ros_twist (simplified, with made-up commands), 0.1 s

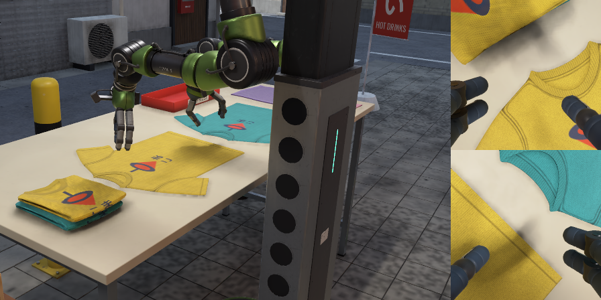R 351 -214 99, -9 -36 -93, -59 -73 34, 67, tips 0 -42 146, 12 42 147, -12 42 147. L 335 214 134, -5 18 -98, 81 -57 -15, 67, tips 0 42 146, 12 -42 147, -12 -42 147. Base. Camera -601 1137 603, 51 -78 -35, -83 -56 4

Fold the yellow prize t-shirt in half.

right_twist: {linear: {x: -0.049, y: 0.008, z: 0.003}, angular: {x: 0.27, y: -0.13, z: -0.59}}
right_gripper: {position: 0.060}
right_thumb: {thumb_x: 0.000, thumb_y: 0.033, thumb_z: 0.000}
right_index: {index_x: 0.000, index_y: -0.019, index_z: 0.000}
right_middle: {middle_x: 0.000, middle_y: -0.019, middle_z: 0.000}
left_twist: {linear: {x: -0.022, y: -0.028, z: -0.028}, angular: {x: -0.13, y: -0.05, z: 0.24}}
left_gripper: {position: 0.059}
left_thumb: {thumb_x: 0.000, thumb_y: 0.075, thumb_z: 0.010}
left_index: {index_x: 0.000, index_y: -0.071, index_z: 0.000}
left_middle: {middle_x: 0.000, middle_y: -0.071, middle_z: 0.000}
cmd_vel: {linear: {x: 0.000, y: 0.000}, angular: {z: 0.00}}
